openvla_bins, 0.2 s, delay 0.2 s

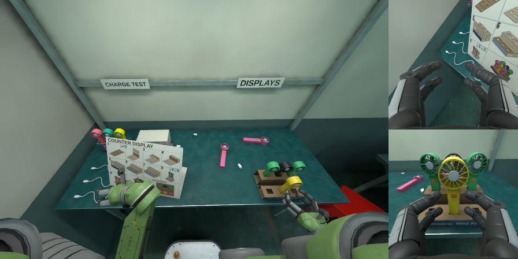R 475 311 622, -1 -51 86, 100 -2 0, 45, tips 19 -30 147, 18 30 147, -18 30 146, -18 -30 147. L -344 257 539, -77 22 59, 60 -4 80, 45, tips 18 30 147, 18 -31 147, -18 -31 147, -18 31 147. Base. Camera 772, 0 -71 -70

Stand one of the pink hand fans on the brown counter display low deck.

126 102 114 98 126 117 114 128 128 128 128 128 128 128 128 128 128 128 128 128 128 128 128 128 128 90 128 128 128 128 128 128 128 128 128 128 128 128 128 128 128
